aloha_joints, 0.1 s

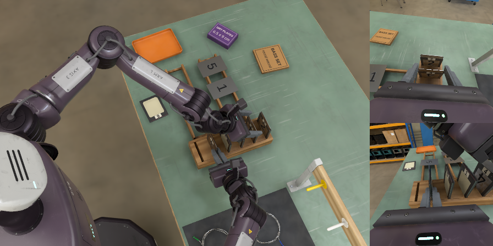R joints 53 21 -74 66 -36 22 -144, 552 104 66, 6 91 -42, 100 -7 0, 5. L joints 86 34 -111 87 -27 -38 -55, 691 129 120, 77 -5 -63, -6 -100 0, 67. Torso joints 802. Camera 265 -274 1270, 18 39 -90, 91 -42 0
[1.506, 0.597, -1.939, 1.519, -0.469, -0.655, -0.964, 0.61, 0.920, 0.364, -1.287, 1.148, -0.636, 0.385, -2.518, 0.05, 0.802]

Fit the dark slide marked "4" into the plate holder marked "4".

[1.498, 0.591, -1.944, 1.509, -0.460, -0.653, -0.969, 0.53, 0.921, 0.364, -1.287, 1.146, -0.637, 0.387, -2.518, 0.00, 0.801]
